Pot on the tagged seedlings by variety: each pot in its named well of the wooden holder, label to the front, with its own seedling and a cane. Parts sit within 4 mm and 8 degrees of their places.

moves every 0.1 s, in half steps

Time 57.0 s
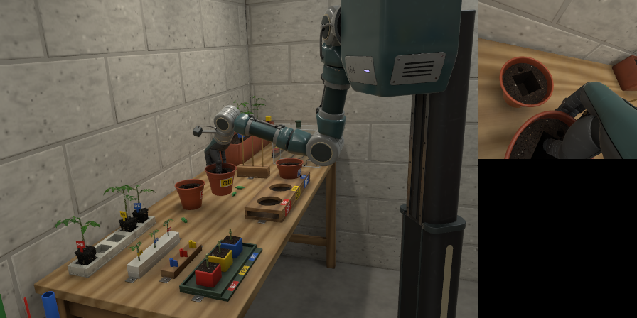C516 R478608582505600492448509585016t514525625i520555626m504556625r487550621l472551609e564576534

R556488517498484499500
R570486521499476497500
R578486523499470497500
R579486525497466496500
R575488524497466496500t501520495
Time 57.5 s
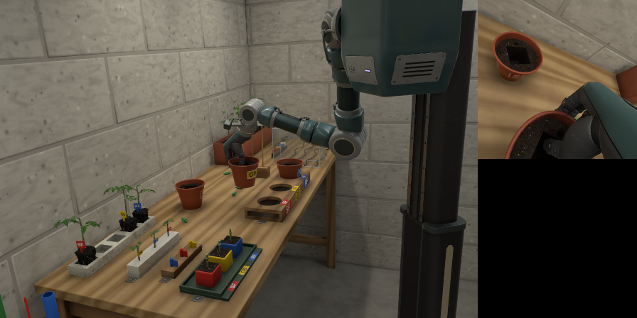C516 R498605588509599492428512568016t514525625i520555626m504556625r487550621l472551609e583574541

R574486523496466498500
R574488521497466496500
R578486523497466496500
R578488523497468496500
R572488522498474499500
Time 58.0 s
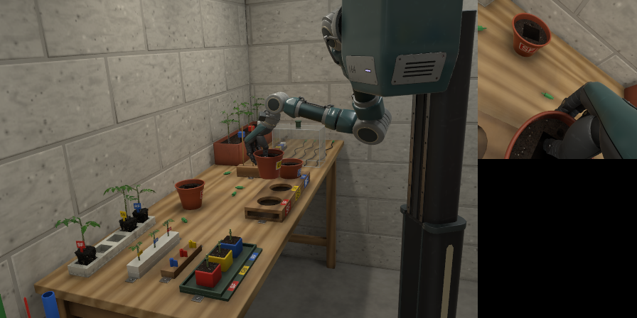C516 R518603595514599493411515543016t514525625i520555626m504556625r487550621l472551609e603565549

R560490518498480499500
R543492512499486497500
R526496506499492497500
R511498501
hold
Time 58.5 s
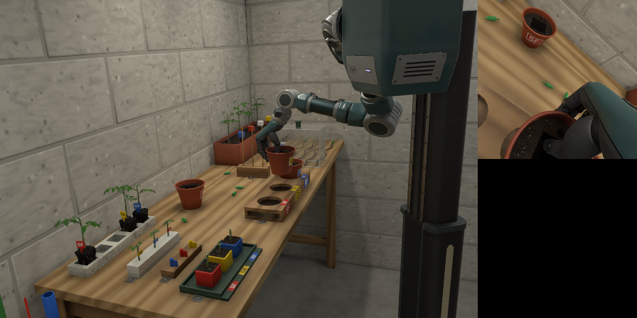C516 R527601598515599494408516535016t514525625i520555626m504556625r487550621l472551609e611560551

R499498497
hold
hold
hold
R496498498
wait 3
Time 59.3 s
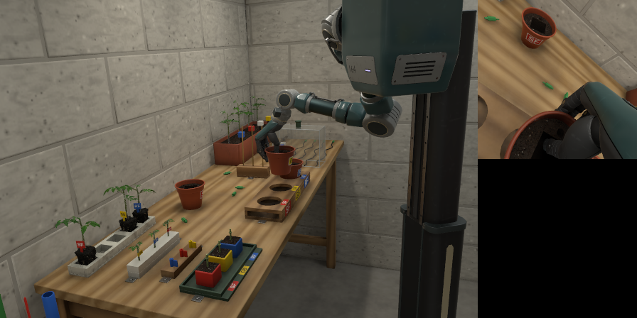C516 R527601598515599494408517535016t514525625i520555626m504556625r487550621l472551609e611560551

R499506497
R498518499
R500534500499504497500
R499548502500506496500
R497554501499504497500
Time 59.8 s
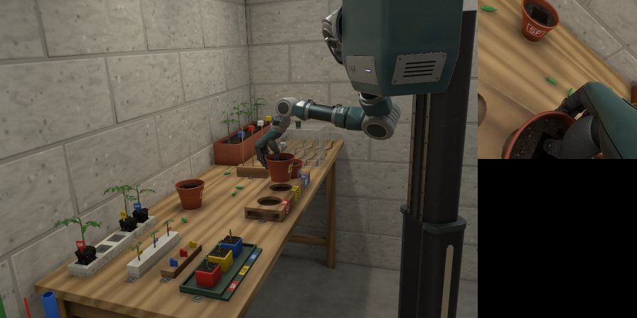C516 R526610598517598493409518537016t514525625i520555626m504556625r487550621l472551609e610562549

R498552499499502497500
R500544500
R500536500
R501528498
R499522497
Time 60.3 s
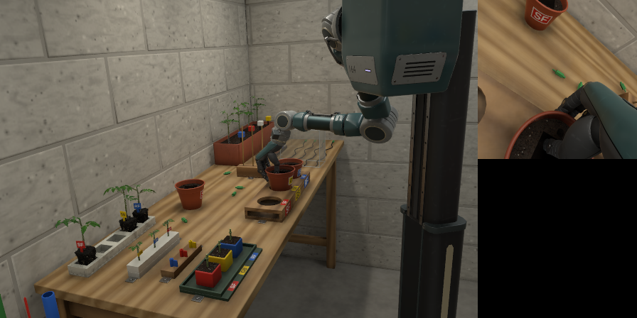C516 R526621599518598492409519537016t514525625i520555626m504556625r487550621l472551609e608564547

R499518497
R499514497t502520495m500497499r501500500
R501506498
hold
hold
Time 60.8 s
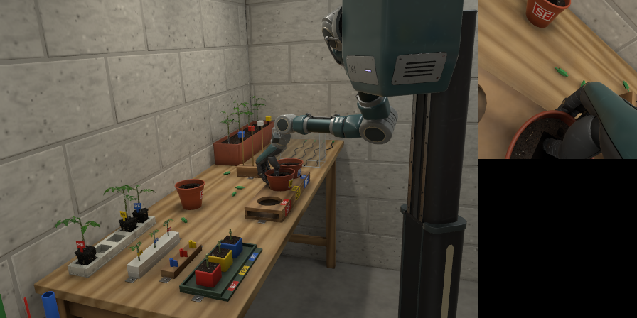C516 R526624599517598492409519537016t515525625i520555626m503556626r488550622l472551609e607565547

hold
R498502499t501515496i500491497
Rt500505499i500497499m500499500
Rt500499500i500501500m500501500r500501500l500501500
Rt500499500i500502500m500502500r500502500l500502500
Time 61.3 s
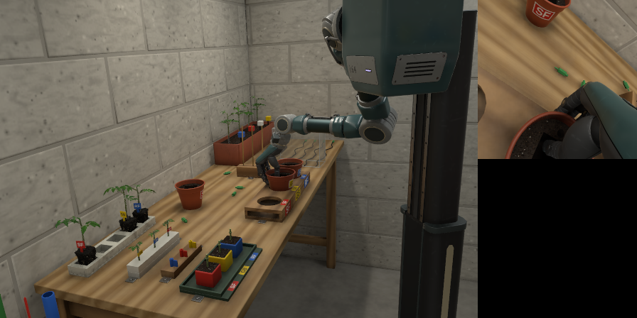C516 R526624599518598492409519537019t514522625i521556626m503556626r488551622l472551609e607565547

Rt500499500i500503500m500503500r500503500l500503500
Rt500499500i500503500m500503500r500503500l500503500
Rt500496500i500507500m500507500r500507500l500506500
Rt501493499i500513500m500512500r500513500l500516500
Rt501490499i500516500m500515500r500522500l499522500
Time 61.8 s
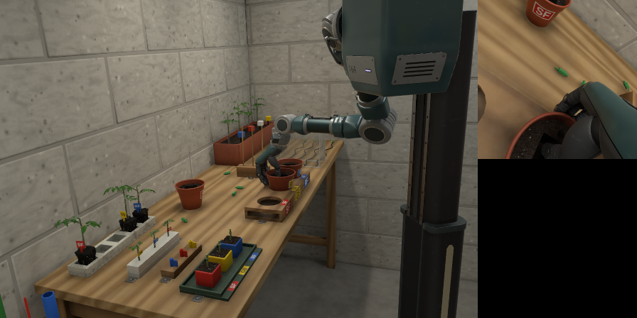C516 R526624599518598492409519537035t515517624i521567626m503567626r488562622l472564609e607565547

Rt501491500i500516500m501513500l500517501
Rt500496500m501511500l501512500
Rt500501500r499507500l501508500
hold
hold
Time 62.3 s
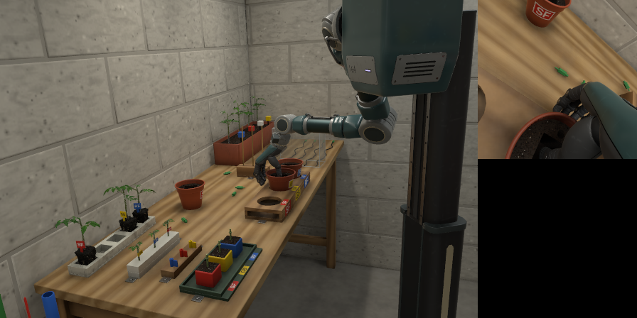C516 R526624599518598492409519537053t515513624i521580626m504581626r487580622l473583610e607565547

R501498498r500501500
R501488498
R501476498
R499456497
R495440496
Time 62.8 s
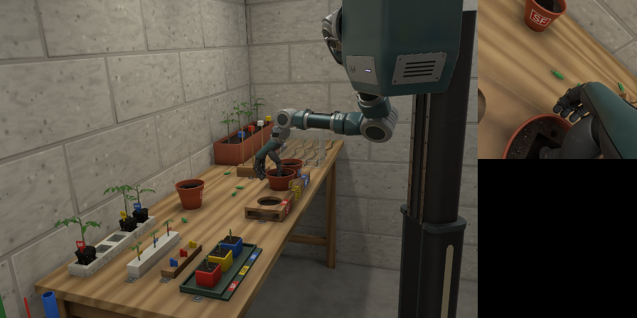C516 R526617599517598492409519537053t515513624i521580626m504581626r487581622l473583610e608564548

R483442494
R466454492499496502500
R440474491501492503500
R417490488501490503500
R403500484501488503500
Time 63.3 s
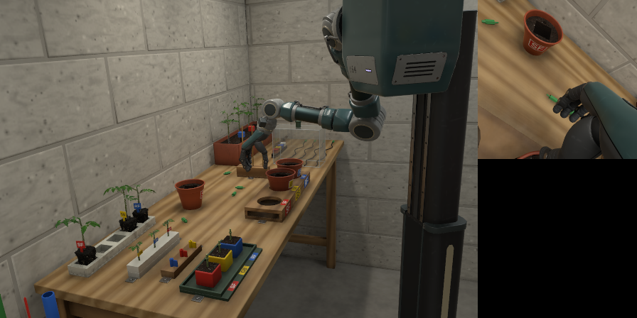C516 R511609597516598494407517532053t515513624i521580626m504581626r487581622l473583610e601563554

R395500482501486503500
R393500481501484503500
R394498484502482505500e412504521
R397498483502482505500
R395498482502484505500
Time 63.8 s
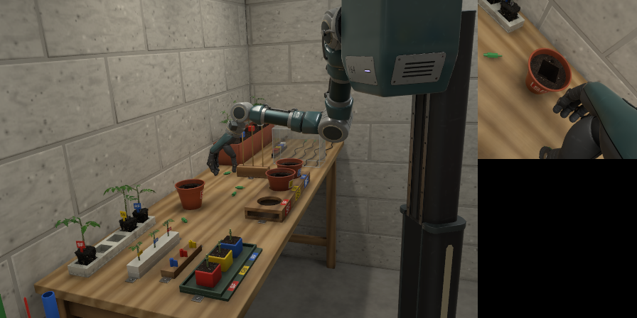C516 R482609593514599497403514517053t515513624i521580626m504581626r487581622l473583610e578565561

R394500484502484505500
R397500483502484505500
R397498483502484505500
R401498483502486505500
R413498486500488504500
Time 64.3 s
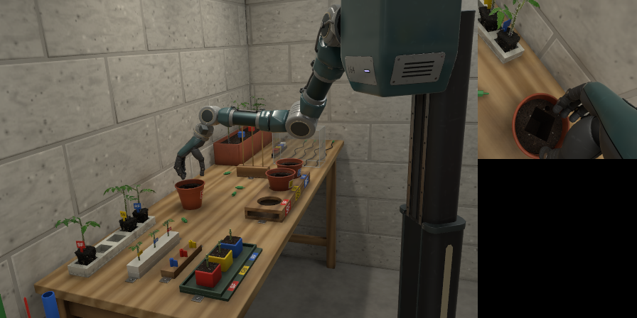C516 R454610589511599500401511503053t515513624i521580626m504581626r487581622l473583610e553560562

R430498488500492504500
R452498490500496504500
R472498493501498503500
hold
R499498497
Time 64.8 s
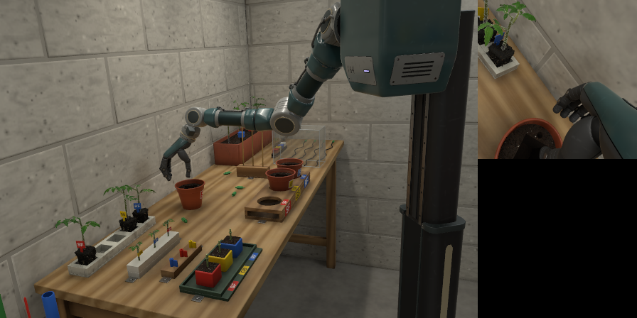C516 R444609588509600501400509500053t515513624i521580626m504581626r487581622l473583610e541557561

R504498497
hold
R504500497
R504508497500498500500
R504518497
R504534497
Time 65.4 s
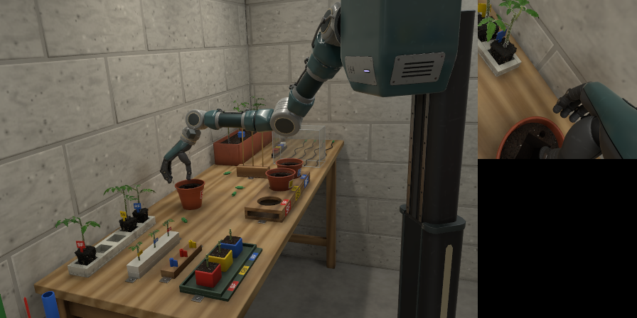C516 R444613588509600501400509499053t515513624i521580626m504581626r487581622l473583610e540557560

R504546497499500502500
R504552497
R503548499
R503538499
R503524499
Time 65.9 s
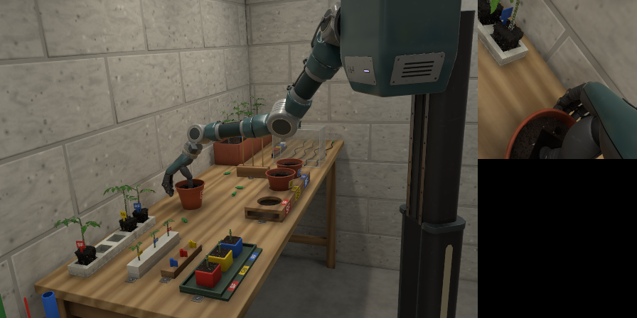C516 R444625588509600500400509498053t515513624i521580626m504581626r487581622l473583610e538558557

R504510497
hold
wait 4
R505496498
hold
hold
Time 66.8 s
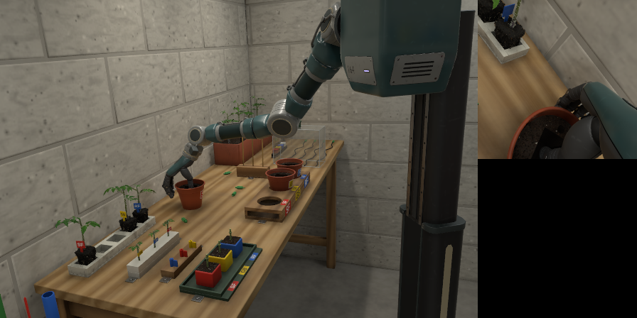C516 R444626587509600500400509498053t515513624i521580626m504581626r487581622l473583610e538558557

hold
Rt500505500i500495500m500494500r500495500l500497500
hold
Rt500505500i500495500m500494500r500495500l500497500
Rt500504500i500494500m500494500r500495500l500497500
Rt500504500i500494500m500494500r500495500l500497500
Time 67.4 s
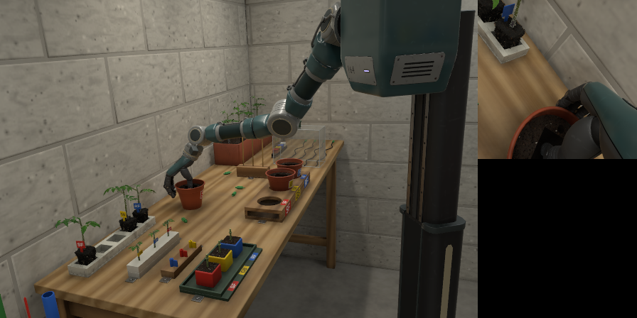C516 R444626588509600500400509498040t515518624i521574626m504573626r487574622l473579610e538558557

Rt500504500i500494500m500494500r500495500l500497500
Rt500504500i500494500m500494500r500495500l500497500
Rt500504500i500494500m500494500r500495500l500497500
Rt500504500i500494500m500494500r500495500l500497500
Rt500504500i500494500m500494500r500495500l500496500
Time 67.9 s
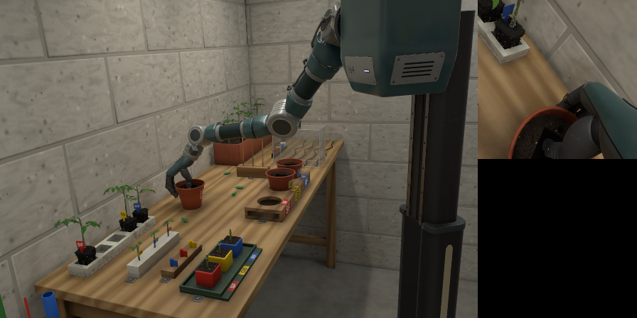C516 R444626588509600500400509498024t516524624i521564626m504563626r487566622l473574610e538558557

Rt499504500i500494500m500494500r500495500
Rt499505500i500493500m500494500r500495500l500496500
Rt500499500r500495500l500495500
Rt501507498i500496498m500498498r500491500l500491500
R503498499t501515496i500494497m500498498r500493500l500487500
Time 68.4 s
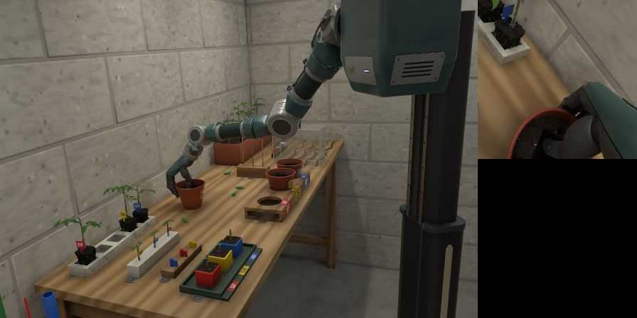C516 R444626587509600500400509498018t515525625i521558626m504558626r487558622l473566610e538558557

Rt502521494i500492496m500497497l500488500
R501490498t501518495m500496498
R502480496t501517495i499489496m500494497r500499500
R512466495
R527454491500502500500m500494498
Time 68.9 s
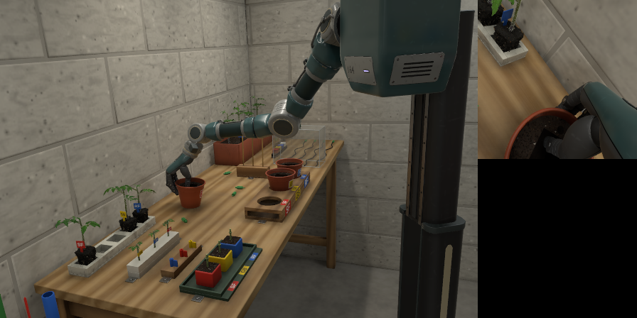C516 R445623587509600500400509498016t515528624i521559625m504558625r487553622l473555610e540558558

R550452484501506498500e555520505
R576460477499510497500
R595470471497512496500
R603472468498514495500
R603472466498516495500
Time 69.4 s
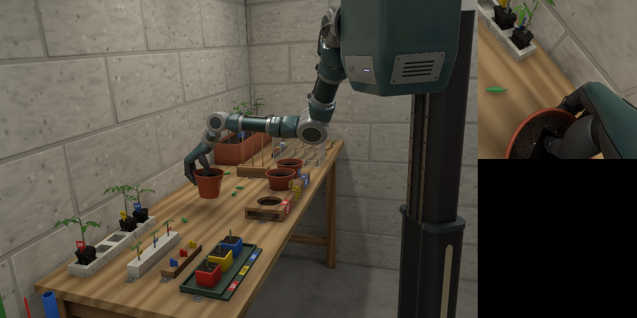C516 R465613582511599499401511508016t515528624i521559625m504558625r487553622l473555610e563565558

R603472468500518496500
R604474469498518495500
R605474467498518495500e588510470
R605474467498518495500
R603474466498516495500
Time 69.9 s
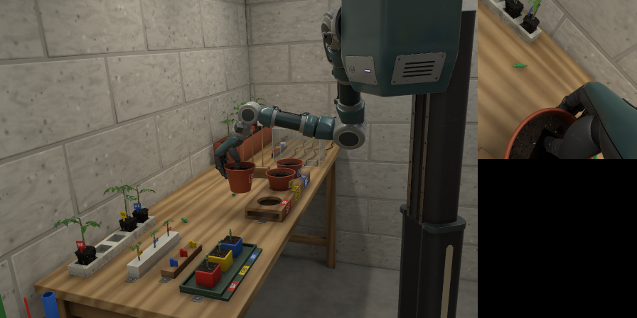C516 R493606573513599496404514525016t515528624i521559625m504558625r487553622l473555610e590569551

R595476469498514495500
R584480474500510496500
R563486480499508497500
R540490486
R520494490499502497500
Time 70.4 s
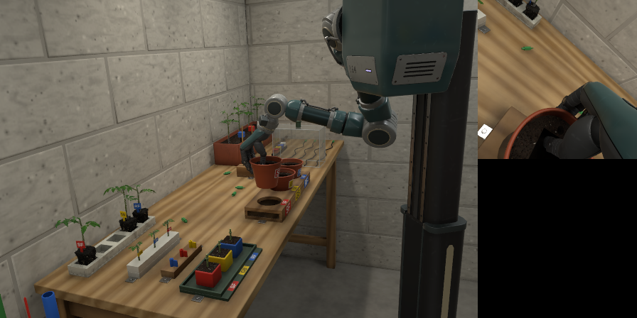C516 R513601567515599494407516534016t515528624i521559625m504558625r487553622l473555610e607566543

hold
R501500498
hold
hold
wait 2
R499500497
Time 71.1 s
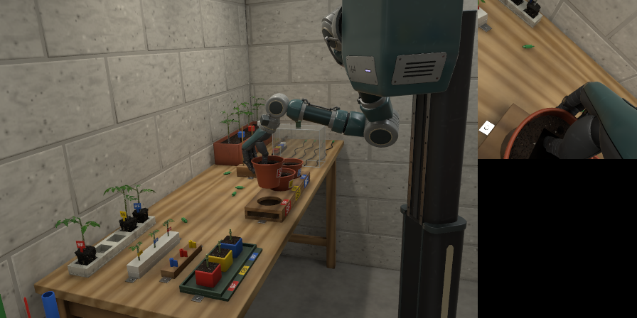C516 R514601567515599494407517534016t515528624i521559625m504558625r487553622l473555610e608566542

hold
R499500497
hold
hold
R501506498
R500516500
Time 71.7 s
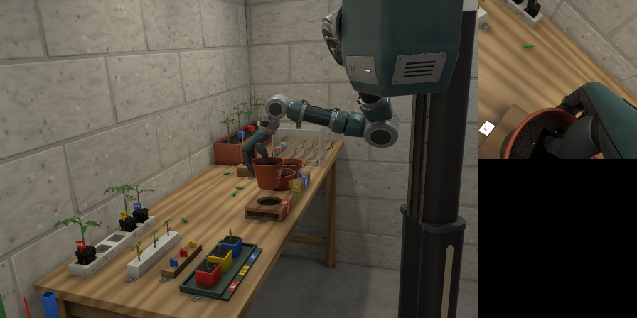C516 R514603567515599494407517534016t515528624i521559625m504558625r487553622l473555610e608566542

R500532500501500498500
R500546500501502498500
R500552500e504498500
R500550500e508490515
R503544499e505492513
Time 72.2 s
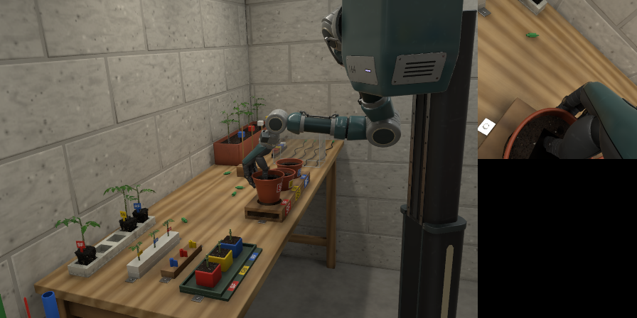C516 R514616568516598494408517535016t515528624i521559625m504558625r487553622l473555610e609566542

R501534498
R501526498
R499522497
R499518497
R499514497
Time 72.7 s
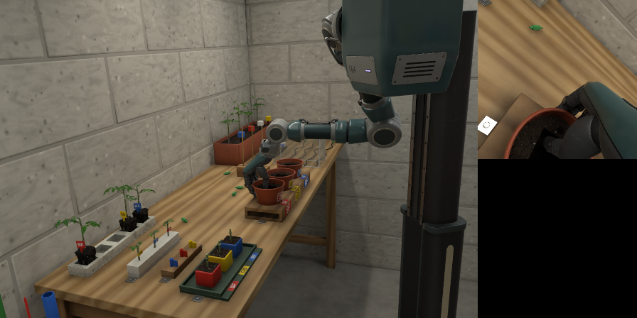C516 R514623567516599494408517535016t515528624i521559625m504558625r487553622l473555610e609566541

R501508498
Rt500518495
hold
hold
Rt500514497i500492498m500496499
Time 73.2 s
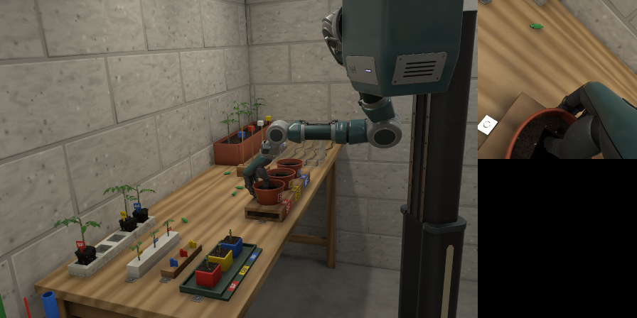C516 R514623567516599494408517535016t515527624i521558625m504558625r487553622l473555610e609566541

Rt500505499i500498499m500499499
Rt501500500i500501500m500501500r500501500l500501500
Rt500499500i500502500m500502500r500502500l500502500
Rt500499499i500502500m500502500r500503500l500503500
Rt500498500i500503500m500503500r500503500l500503500
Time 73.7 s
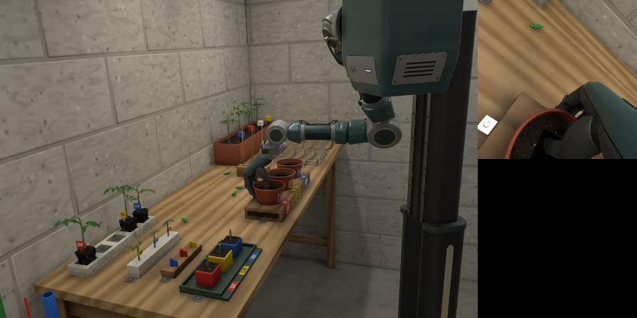C516 R514623567516598494408517535021t515525624i521561625m504560625r487555622l473557610e609566541

Rt500496500i500507500m500507500r500507500l500506500
Rt500492500i500512500m500513500r500516500l500514500
Rt500488500i500516500m500516500r500521500l500521500
Ri500513500m500513500l500517500
Rt500496500r500511500l500512499
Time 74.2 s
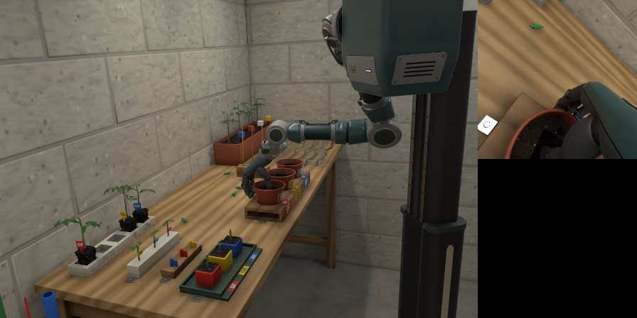C516 R514623567516598494408517535051t515513625i521579626m504579625r487577622l473579610e609566541

hold
hold
hold
hold
R501494498
R501484498
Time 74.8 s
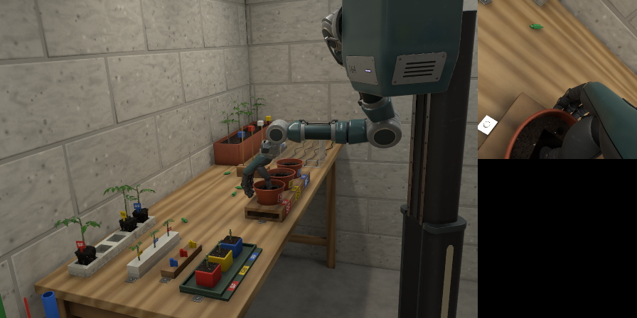C516 R514622567516598494408517535052t515513625i521580625m504580625r487581622l473583609e609566541

R499466497
R499454497
R501448498
R501450498
R501462498
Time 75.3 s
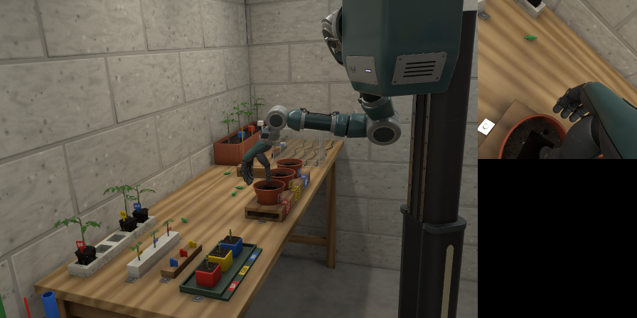C516 R514610568516599494408517535052t515513625i521580625m504580625r487581622l473583609e609565544

R499476497
hold
hold
R501500498
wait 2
Rt500497501i499504501m500496498r500499499
Rt500490501i498512501m501479488r501485495l501493500
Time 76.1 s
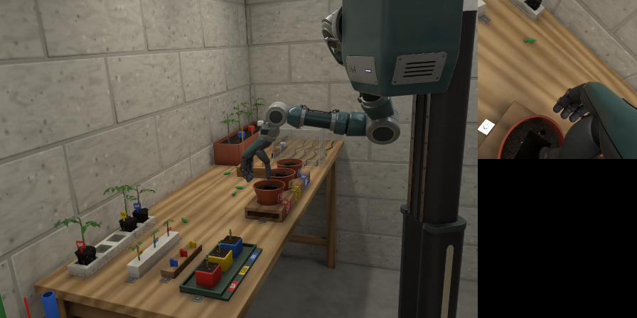C516 R514608568516599494408517535054t515511625i520583626m504577624r487580621l473583609e609564545

Rt500481500i496520500m502467469r502466477l504471493
Rt500479498i495519498m502471460r502464458l506457472
Ri496513497m502486468r499478457l504467458
Ri498505498r500492473l501486462
Rt500497499m500498493r501499487l500500479
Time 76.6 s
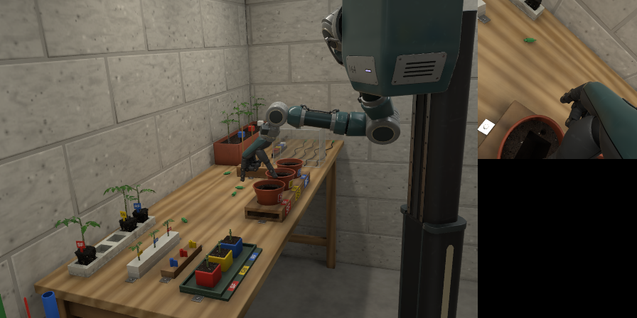C516 R514608568516598494408517535071t515489623i515605624m506544579r489540572l478538565e609564545

Rm500500495l501501492
Rm500500496r501501496
Rl501500499
Rm500500499
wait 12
R494492504t500508502i500491502
R488482510t500513502i500485502
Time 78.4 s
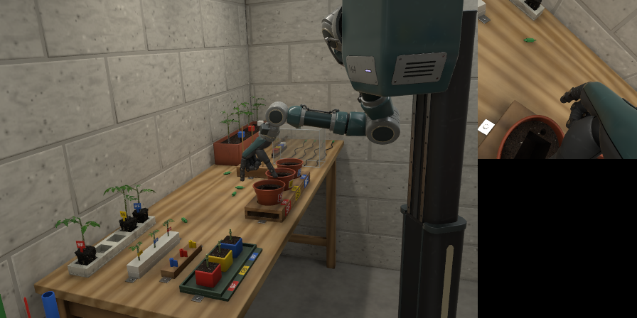C516 R514608568516599494408517535069t515489623i515603624m506543574r490541566l479539560e609564545

R480466523t500516501i500484501
R472454531t500511500i500488500
R465448536t500509500i500488500
R467450535t500511500i500488500
R477462524t500512500i500488500
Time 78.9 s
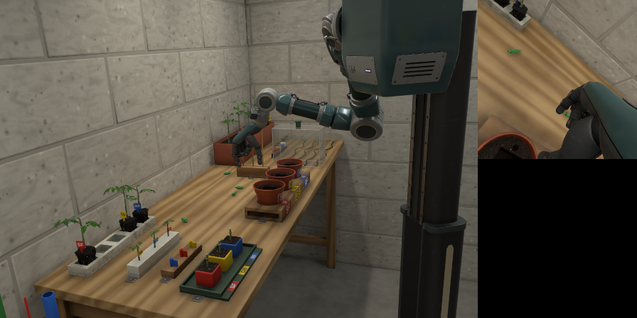C516 R506596577516598494408517535037t515509625i515580625m506543574r490541566l479539560e600563555

R487476514t500510500i500488500
R493488505t500509500i500488500
Rt500509500i500495500
Rt500510500i500495500
Rt500502499i500495499r500500499l500500499
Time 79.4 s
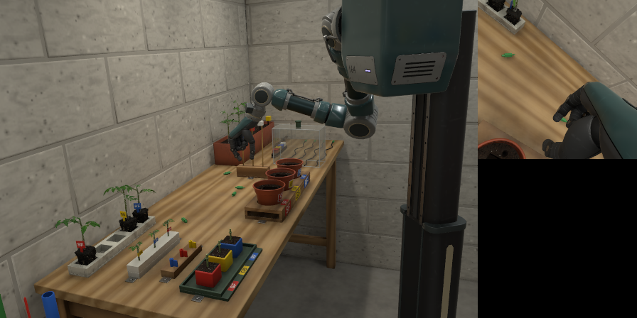C516 R504593579516598494408517535015t515525625i515567626m506543574r490541566l479539560e597563558

Rt501507498i502488498m500500498r500500498l500500498
Rt500501500i500499500m500501500r500499500l500500499
Rt500507499i500497499m500500499r500500499 B504505503
Rt500499501i499505501m500500501r500500501l500500501 B510513508
Rt500501501 B518523514
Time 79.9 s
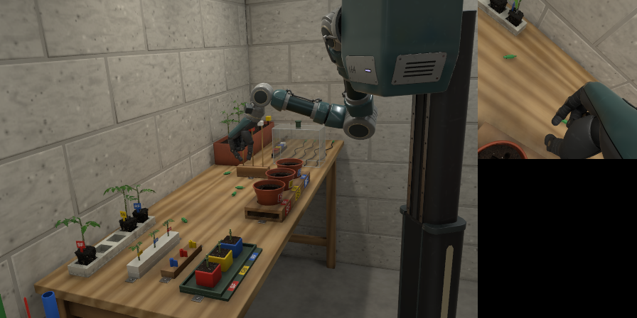C516 R503594576516599494408517534006t515531624i516560624m506544574r490540565l479539559e595563555

Rt500499501 B525532520
B531539525
B535545528
B538549530
B540551531
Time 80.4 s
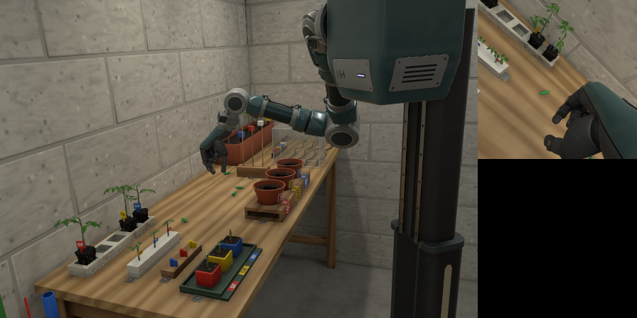C516 R480593542517599496405517525009t515530625i515563625m506544574r490540566l478539560e575563531

B539551532
B538550531
B535547529
B532541525
B527534521
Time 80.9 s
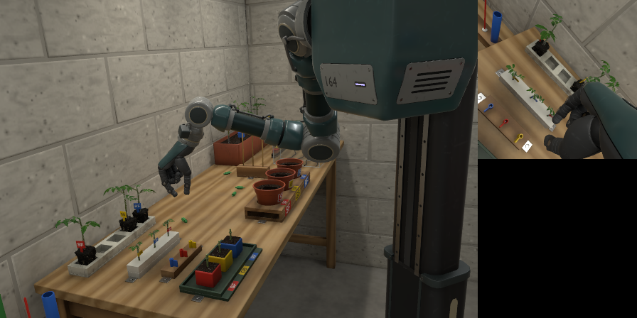C516 R458593499517598498403517515009t515530625i515563625m506544574r490540566l478539560e553563499

B521526517
B514518512
B506508505
hold
hold
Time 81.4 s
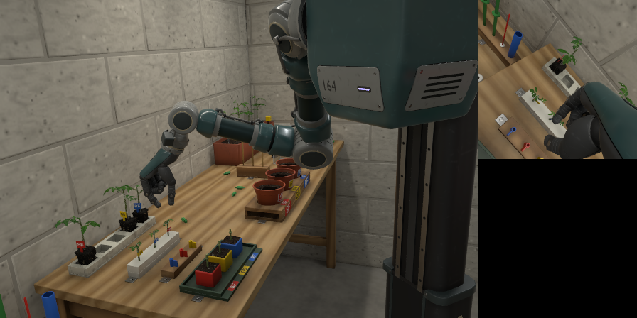C516 R452593485517598499402517511009t515530625i515563625m506544574r490540566l478539560e547562488

hold
hold
hold
hold
hold
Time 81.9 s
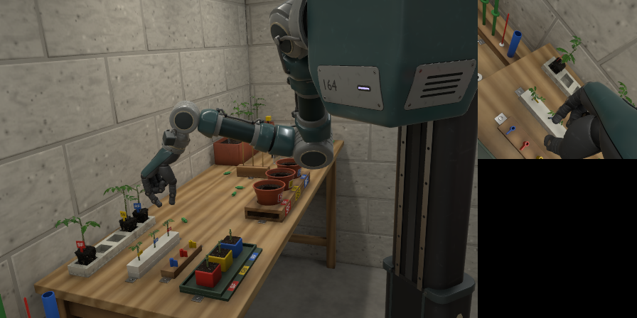C516 R452593486517599498402517511009t515530625i515563625m506544574r490540566l478539560e547563489

hold
hold
hold
R501506498e499506502
R501520498e499520502
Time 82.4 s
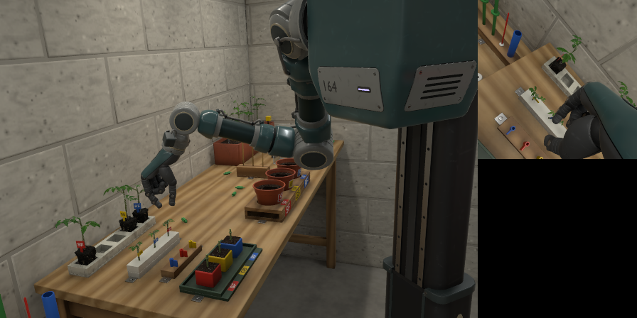C516 R452595486517599498402517511009t515530625i515563625m506544574r490540566l478539560e547563488

R501536498e500536500
R501548498e501544498
R501552498e501544498
R502546496e500542500
R502540496e499542502
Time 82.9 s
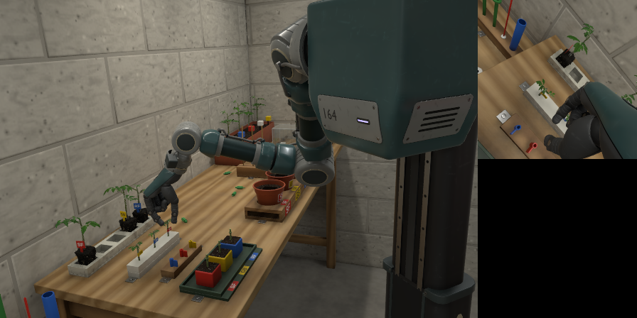C516 R452607486517598498402517511009t515530625i515563625m506544574r490540566l478539560e548574488

R503530499e496540505
R503514499e496526505
R501502498
hold
hold
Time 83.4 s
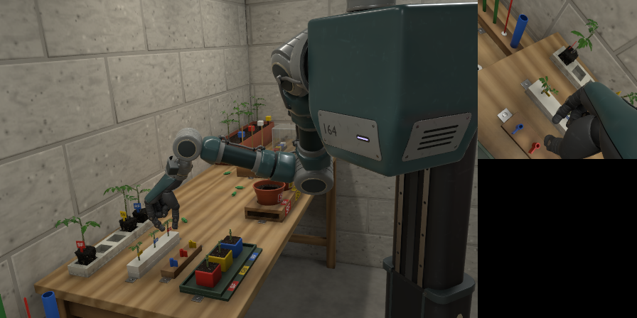C516 R452610486517599498402517511009t515530625i515563625m506544574r490540566l478539560e547580488

hold
R498498508498504504500
R497496521496510509500
R495494533493518514500
R494494539491524518500
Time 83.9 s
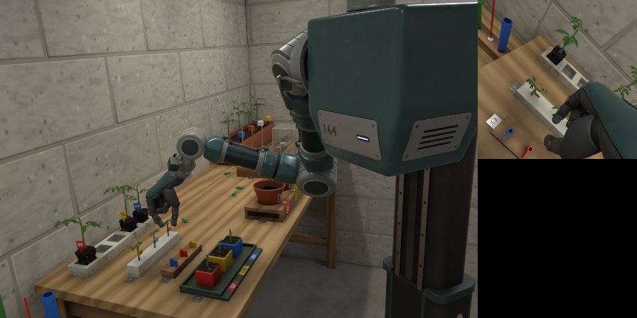C516 R451609491509599493403510520009t515530625i515563625m506544574r490540566l478539560e549580487

R493494541490526520500
R494494539489526522500
R495494538489526522500
R496496536489526522500
R497496534489528522500
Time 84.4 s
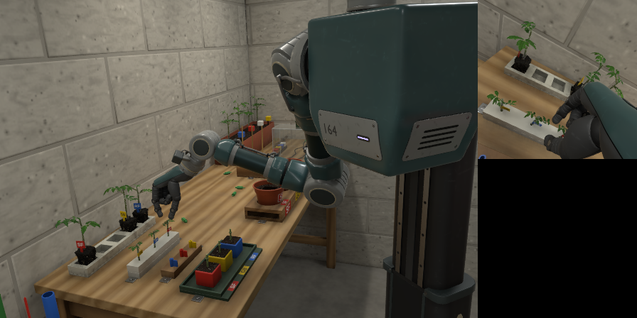C516 R448608501487598483410495543009t515530625i515563625m506544574r490540566l478539560e553584479

R496496531489528522500
R497498530490526520500
R497498530490526520500
R497500530489526522500
R497500530489526522500
